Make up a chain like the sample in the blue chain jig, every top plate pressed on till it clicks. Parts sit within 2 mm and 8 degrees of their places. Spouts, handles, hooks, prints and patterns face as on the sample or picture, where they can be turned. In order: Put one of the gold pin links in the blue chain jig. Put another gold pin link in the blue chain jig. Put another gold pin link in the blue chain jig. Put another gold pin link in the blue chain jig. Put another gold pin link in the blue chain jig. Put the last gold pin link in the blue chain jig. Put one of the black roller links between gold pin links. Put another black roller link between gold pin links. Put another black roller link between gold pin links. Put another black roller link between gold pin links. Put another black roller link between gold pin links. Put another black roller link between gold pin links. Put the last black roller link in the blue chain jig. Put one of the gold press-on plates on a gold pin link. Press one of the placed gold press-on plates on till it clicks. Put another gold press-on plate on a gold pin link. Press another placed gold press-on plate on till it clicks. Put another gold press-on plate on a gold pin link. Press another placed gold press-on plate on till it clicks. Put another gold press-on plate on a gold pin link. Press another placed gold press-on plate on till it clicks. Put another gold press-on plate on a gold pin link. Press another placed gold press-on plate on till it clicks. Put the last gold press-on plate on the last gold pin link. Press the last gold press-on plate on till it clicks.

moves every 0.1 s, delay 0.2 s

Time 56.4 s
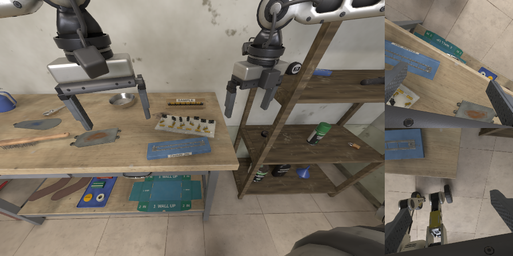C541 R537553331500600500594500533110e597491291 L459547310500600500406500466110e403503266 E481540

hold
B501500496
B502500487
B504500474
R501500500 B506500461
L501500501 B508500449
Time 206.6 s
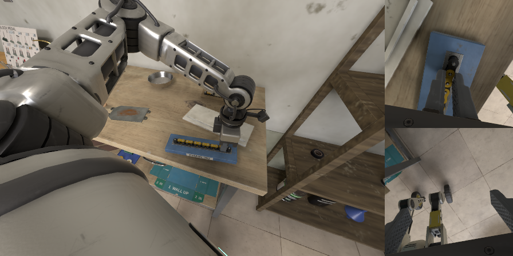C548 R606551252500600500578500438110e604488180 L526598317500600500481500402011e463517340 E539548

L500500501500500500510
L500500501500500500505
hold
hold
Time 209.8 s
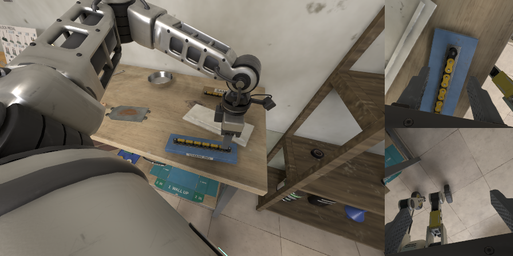C548 R606551252500600500578500438110e604488180 L526585317500600500481500402060e460511339 E539548

L497472500
L497478501
L497483501
L498489501
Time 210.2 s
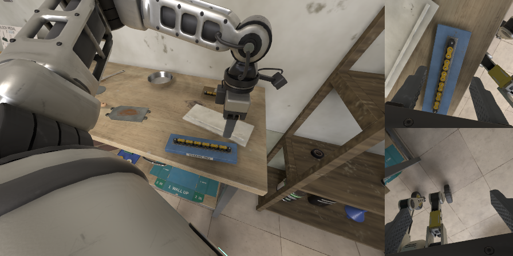C548 R606551252500600500578500438110e604488180 L524571317500600500481500402060e456505338 E539548

L499494500
L500498500
hold
L500500500
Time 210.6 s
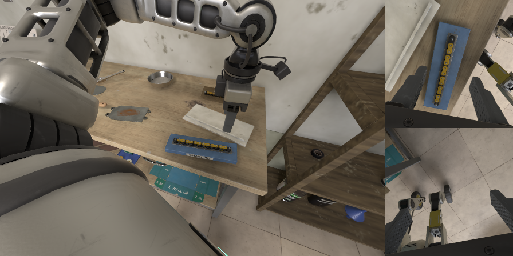C548 R606551252500600500578500438110e604488180 L523567317500600500481500402060e454503337 E539548

hold
hold
hold
hold
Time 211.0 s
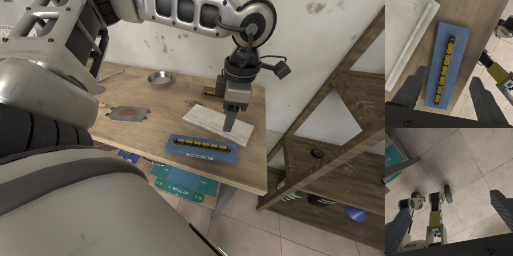C548 R606551252500600500578500438110e604488180 L523566317500600500481500402060e454503337 E539548

hold
hold
hold
hold
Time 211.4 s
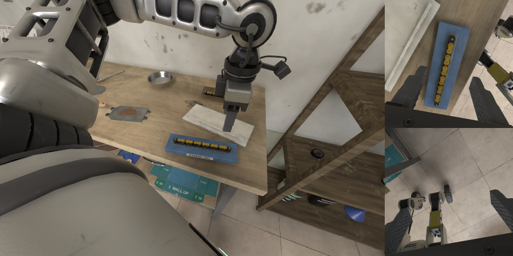C548 R606551252500600500578500438110e604488180 L523566317500600500481500402060e454503337 E539548

done
